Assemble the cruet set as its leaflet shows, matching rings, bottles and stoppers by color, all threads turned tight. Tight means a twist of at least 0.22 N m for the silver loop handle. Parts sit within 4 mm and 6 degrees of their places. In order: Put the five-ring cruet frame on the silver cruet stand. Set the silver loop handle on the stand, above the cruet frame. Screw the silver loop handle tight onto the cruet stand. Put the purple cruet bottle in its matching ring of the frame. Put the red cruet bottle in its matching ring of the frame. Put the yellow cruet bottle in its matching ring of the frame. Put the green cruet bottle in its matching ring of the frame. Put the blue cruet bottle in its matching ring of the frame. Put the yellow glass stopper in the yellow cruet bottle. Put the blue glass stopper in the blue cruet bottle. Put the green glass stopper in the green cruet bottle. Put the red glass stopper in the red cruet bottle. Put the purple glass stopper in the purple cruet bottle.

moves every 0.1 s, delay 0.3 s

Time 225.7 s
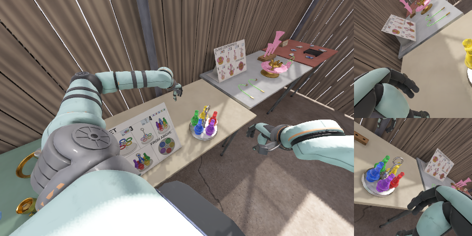C550 R565599304500600500509500600038t512514605i520565606m506564605e619541232 L496616390500600500452500412034t513484605i520438605m505437605e419558336 E537547

hold
hold
hold
hold
hold
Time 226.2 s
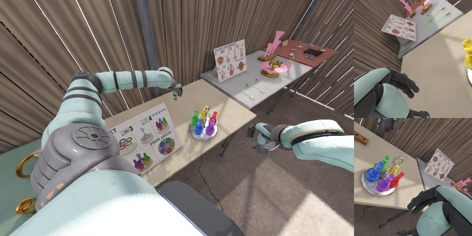C550 R565599304500600500509500600038t512514605i520565606m506564605e619541232 L496616390500600500452500412034t513484605i520438605m505437605e419558336 E537547

hold
hold
hold
hold
hold
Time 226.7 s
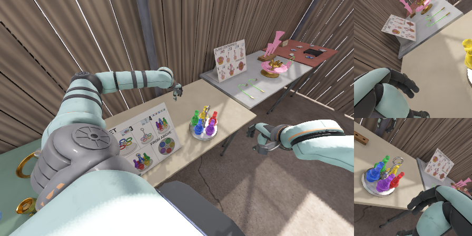C550 R565599304500600500509500600038t512514605i520565606m506564605e619541232 L496616390500600500452500412034t513484605i520438605m505437605e419558336 E537547

done
